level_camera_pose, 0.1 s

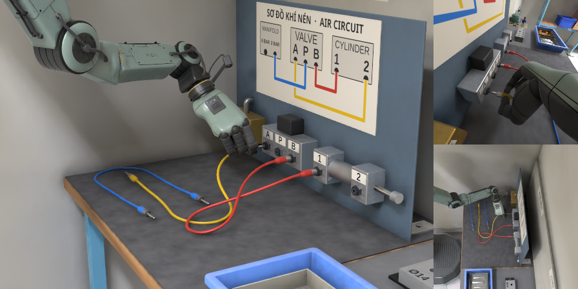R 64 484 1524, 38 89 24, 39 9 -92, 1, tips 22 41 129, 25 67 131, 8 54 75, -14 52 67. Base. Camera 556, 0 29 96, 100 2 0
R516621631538589524539509408001t500500500i500500500m500500500r500500500 B500500500

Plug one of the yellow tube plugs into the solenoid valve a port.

R516621631538589524539509408000t501506497i501494497
